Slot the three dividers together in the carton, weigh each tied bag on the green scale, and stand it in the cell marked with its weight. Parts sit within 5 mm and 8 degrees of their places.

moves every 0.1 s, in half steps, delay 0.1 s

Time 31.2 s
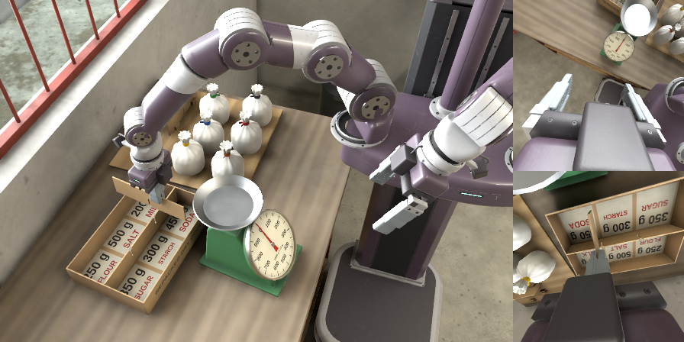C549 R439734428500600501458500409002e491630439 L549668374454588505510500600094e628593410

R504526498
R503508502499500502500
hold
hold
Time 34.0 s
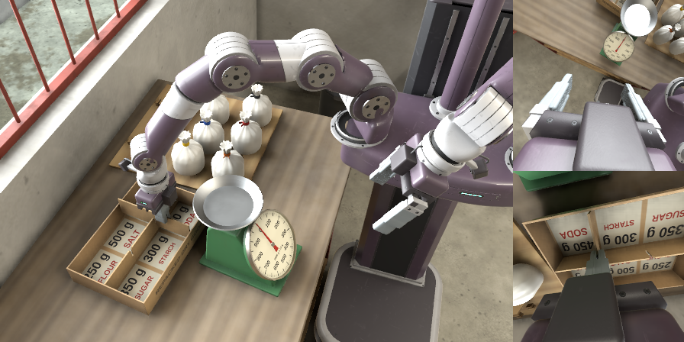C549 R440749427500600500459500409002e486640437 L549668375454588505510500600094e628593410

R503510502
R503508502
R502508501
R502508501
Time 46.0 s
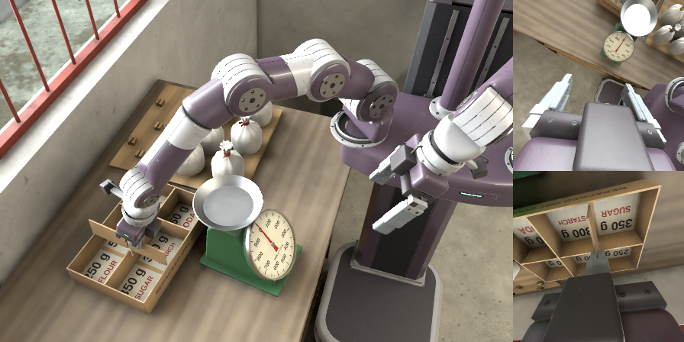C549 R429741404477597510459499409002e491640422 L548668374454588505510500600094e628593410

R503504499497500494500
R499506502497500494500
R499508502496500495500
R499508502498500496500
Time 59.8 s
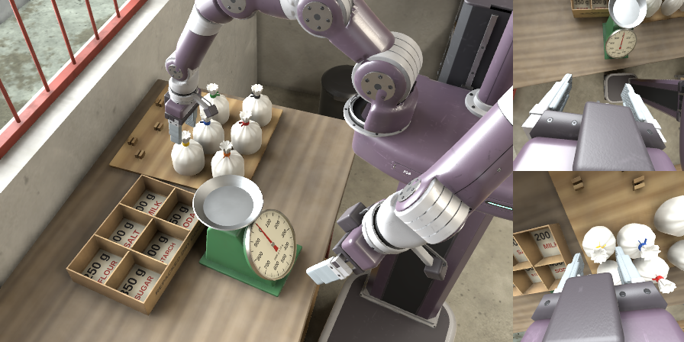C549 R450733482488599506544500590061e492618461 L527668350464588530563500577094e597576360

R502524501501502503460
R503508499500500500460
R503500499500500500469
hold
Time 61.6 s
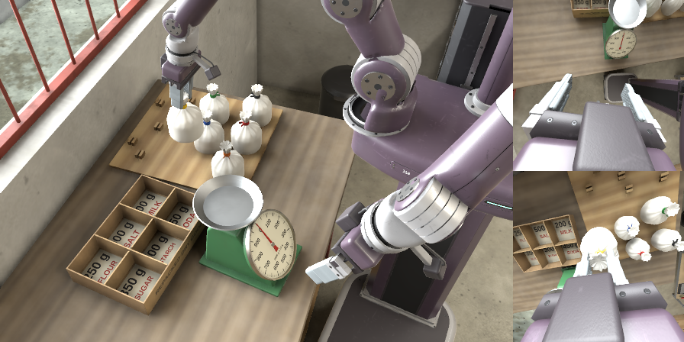C549 R454694473487599506540500592031e506587450 L527668350464589530563500577094e597576360

R545452408500480500500
R548468403500478500500
R548480399498476499500
R548488399498474499500
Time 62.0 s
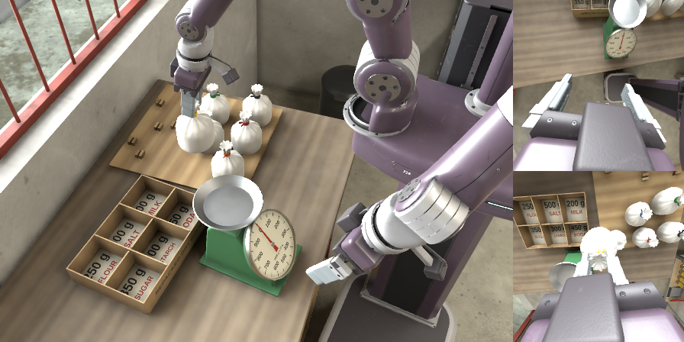C549 R462688456486599505528499596031e513579442 L527668350464588530563500577094e597576360

R548490399500472500500
R551488398500468500500
R551486398498466499500
R550490400498466499500
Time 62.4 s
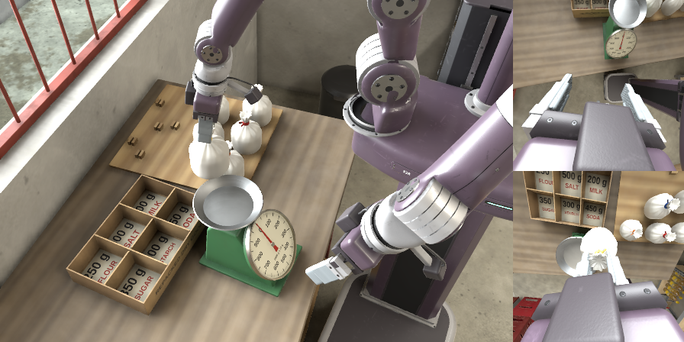C549 R473687432486599501504499600031e523573430 L527668350464589530563500577094e597576360

R549502406498466499500
R542516418497468501500
R526530450500480500500
R511536481500492500500
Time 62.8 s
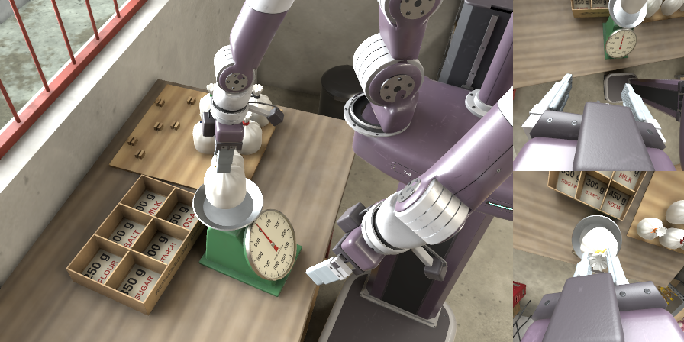C549 R481691416486599498484499599031e524574423 L527668350464588530563500577094e596576360

R505532496
R504522500
R504508500
R504504500500500500525
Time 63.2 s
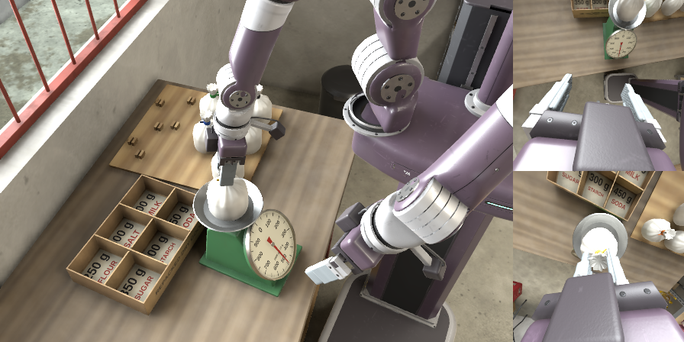C549 R481696415486599498483500599031e520576422 L527668350464588530563500577094e596576360

R502500501
R502498501
R504496500
R509496500
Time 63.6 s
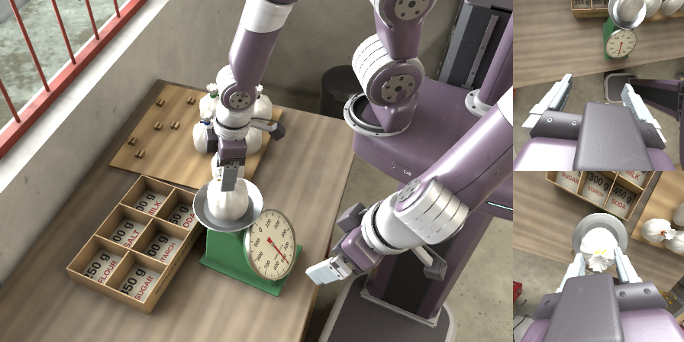C549 R481697415486599498483500599056e520577422 L527668350464588530563500577094e596576360

hold
hold
hold
hold
hold
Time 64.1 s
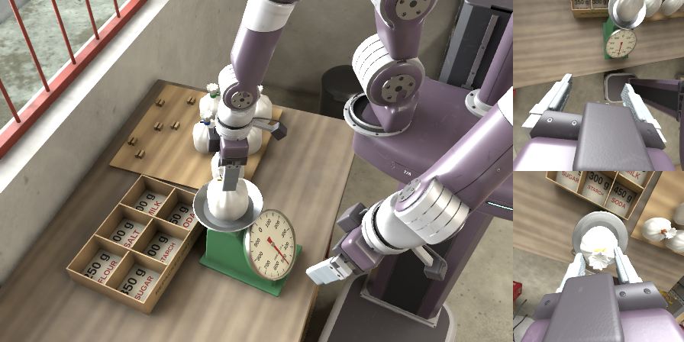C549 R482696415486599498483500599056e520577422 L527668350464588530563500577094e596576360

hold
R503498502
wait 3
R502498501500500500460
R502498501500500500460
R504498500500500500460
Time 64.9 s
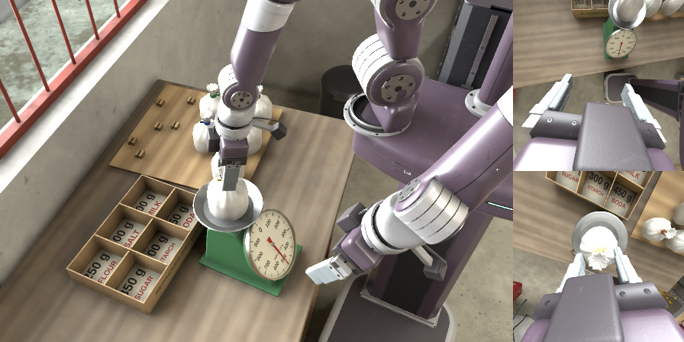C549 R482697415486599498483500599050e520577422 L527668350464588530563500577094e596576360

R504498500500500500490
R504482500500498500490
R503456502500500500490
R482442504499502502500
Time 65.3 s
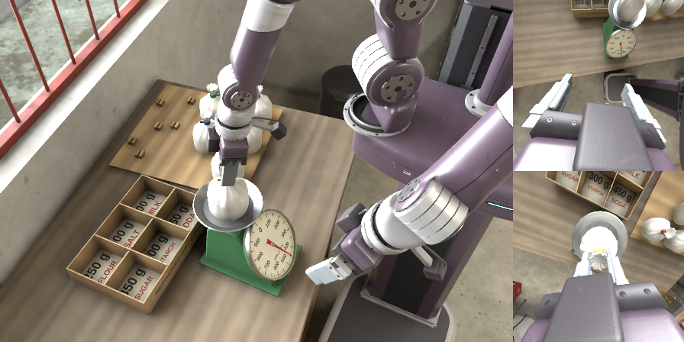C549 R482695415487599498482500598031e523574422 L527668350464588530563500577094e596576360

R449442508499506502500
R418460511500508500500
R396482513500510500500
R388498515501508503500
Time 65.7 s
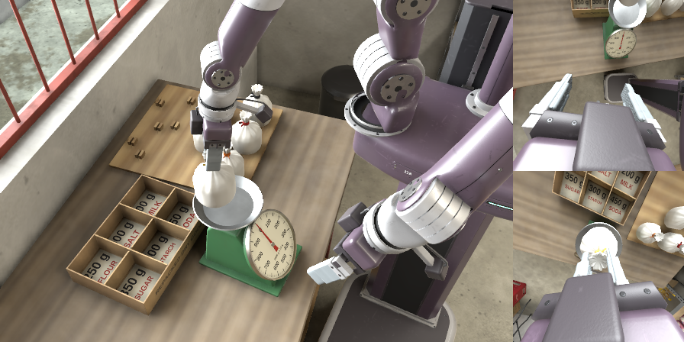C549 R472686417487599498486500599031e522573424 L527668350464588530563500577094e597576360

R387500517500508504500
R390500516500508504500
R393502515500506504500
R395514514500506504500
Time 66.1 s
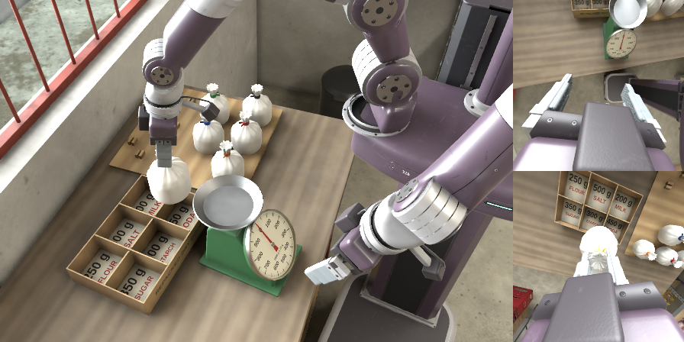C549 R445687420487599499492500600031e503585425 L527668350464588530563500577094e597576360

R398530514
R408552512501504503500
R425572511
R448588507498502503500
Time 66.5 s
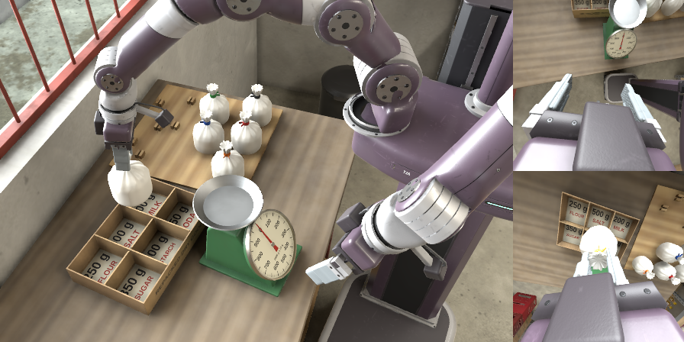C549 R426694422487599500495500600031e491597425 L527668350464588530563500577094e597576360

R470596504
R487590502
R499572502501500503500
R502542501
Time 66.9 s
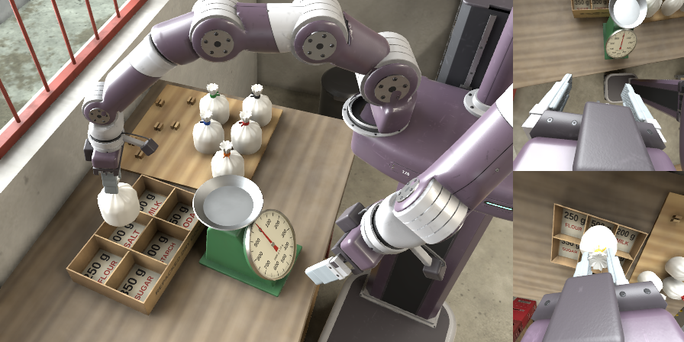C549 R418717423487599499496500600031e482619426 L527668350464588530563500577094e597576360

R504514500
hold
hold
hold
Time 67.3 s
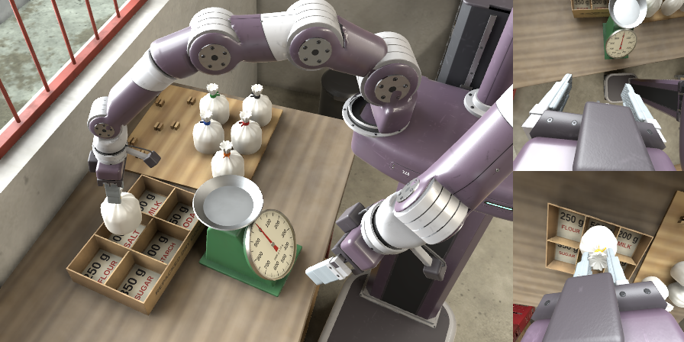C549 R418721423486599499496500600031e481620426 L527668350464588530563500577094e597576360

hold
R500512500
R497530501
R499546502
